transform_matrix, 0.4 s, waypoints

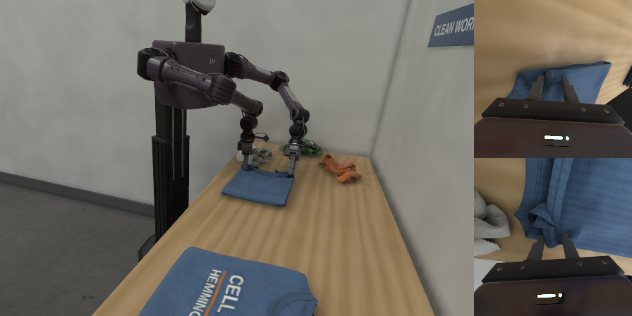R 284 144 845, 0 0 -100, 63 -78 0, 36. L 484 236 845, 23 -48 -85, 32 -79 53, 36. Base. Camera 1077 -880 1372, -60 72 -36, 75 66 7
right matrix: 0.780 0.626 0.000 0.284 0.626 -0.780 0.000 0.144 0.000 0.001 -1.000 0.845; gripper: 0.036
left matrix: 0.920 0.320 0.226 0.484 0.391 -0.786 -0.479 0.236 0.024 0.529 -0.848 0.845; gripper: 0.036
base: 0.000 0.000 0.000

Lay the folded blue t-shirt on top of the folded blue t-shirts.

right matrix: 0.780 0.626 0.001 0.285 0.626 -0.780 0.000 0.141 0.001 0.000 -1.000 0.889; gripper: 0.053
left matrix: 0.920 0.334 0.204 0.479 0.391 -0.813 -0.432 0.244 0.022 0.478 -0.878 0.889; gripper: 0.054
